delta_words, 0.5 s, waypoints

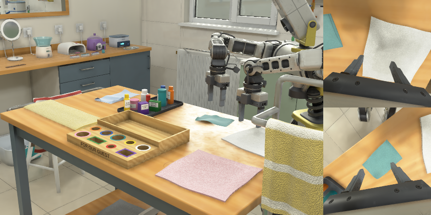R 237 469 1549, 0 100 0, 46 0 -89, 75. L 340 490 1354, 0 100 0, 60 0 -80, 75. Base. Camera 553, 0 31 95, 100 -1 0

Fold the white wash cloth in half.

R right 0 tipaway 0 L left 6 down 42 away 10 ccw 2
